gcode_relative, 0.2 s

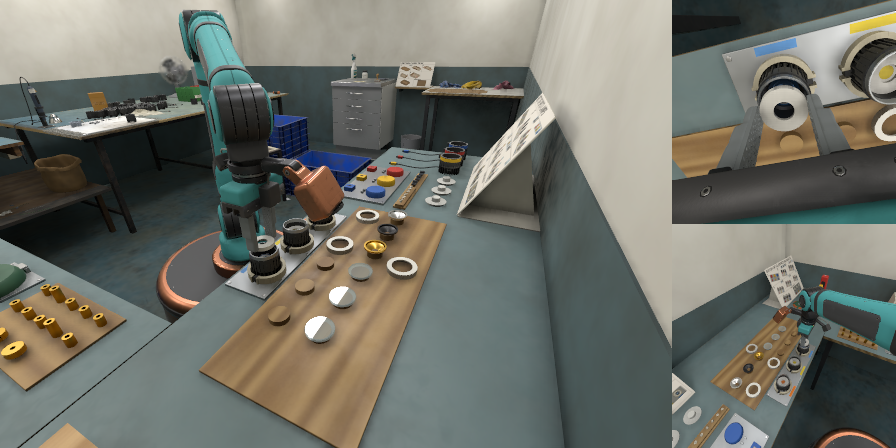R 371 -512 82, 0 0 -100, 32 95 0, 44. Camera 585 -986 391, -13 86 -49, 99 14 -2

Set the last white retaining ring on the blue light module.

G91 G1 X-0.3 Y-0.2 Z-6.9 A0.0 B0.0 C0.0 S34.8
